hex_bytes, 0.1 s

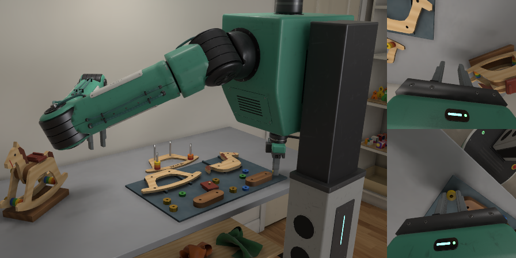R 329 646 1497, 0 100 0, -9 0 -100, 22. L -322 496 1351, 1 100 0, -77 1 -64, 34. Base. Camera 673, 1 31 95, 100 -2 0

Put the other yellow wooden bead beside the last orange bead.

7847D377880A80A81CE308057FE7FC800800800B04800800800
